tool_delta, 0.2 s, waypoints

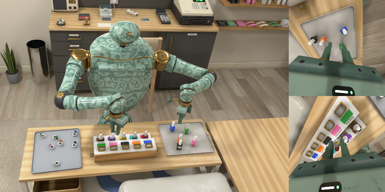R -49 1124 1081, 0 100 0, -89 0 46, 22. L 318 1134 1221, 0 100 0, 33 0 95, 32. Base. Camera 1268, 6 62 78, 100 -9 0

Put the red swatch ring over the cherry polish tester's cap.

R466470492501500481479 L469525503500500481500 B500500500
